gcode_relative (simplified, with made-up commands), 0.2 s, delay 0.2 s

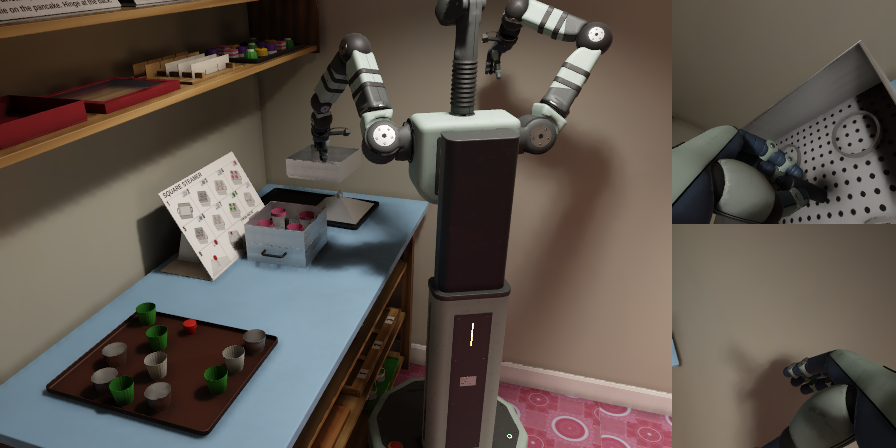R 399 -202 519, -1 0 -100, 100 0 -1, 81, tips 13 -10 103, 18 89 104, 3 90 105, -11 90 102. L 518 346 227, 5 1 -100, -100 -2 -5, 6, tips 12 -31 104, 20 -50 105, 5 -48 105, -9 -36 47. Base. Camera -1437 466 863, 91 -7 -42, -9 -100 -3

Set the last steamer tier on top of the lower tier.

T1 G91 G1 X0.9 Y-0.5 Z-0.3
T2 G91 G1 X0.7 Y-0.4 Z-0.2 A0.0 B0.0 C0.0 S0.0
M100 (base) -5.7 4.0 0.4
